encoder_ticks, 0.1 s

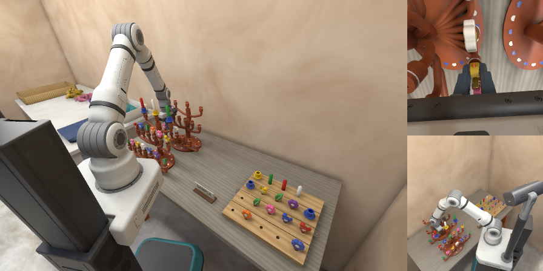R joints -2 44 105 0 30 119, 589 18 114, 1 0 -100, -89 46 -1, 14. Torso joints 594. Base. Camera -350 -426 667, 82 20 -53, 19 -98 -8
2025,2553,3245,2047,2388,3406,14,594,0,0,2048

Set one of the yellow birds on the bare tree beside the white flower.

2025,2553,3245,2047,2388,3406,28,594,0,0,2048
